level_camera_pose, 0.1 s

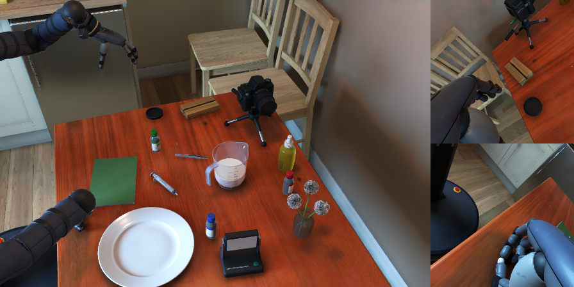R -425 1036 763, 0 100 0, -59 0 81, 1, tips 18 35 106, 19 57 108, 6 44 69, -10 41 62, -22 39 56. L -345 780 1262, 0 100 0, -96 0 -27, 96, tips 15 12 123, 21 -106 124, 4 -106 125, -12 -107 122, -28 -104 102. Base. Camera 1782, -1 68 74, 100 1 0
R394759441500600500441500581001t500500500i500500500m500500500r500500500l500500500 L414695565500600500404500473096t500500500i500500500m500500500r500500500l500500500 B500500500

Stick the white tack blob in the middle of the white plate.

R394759441500600500441500581000t500501500i501497499
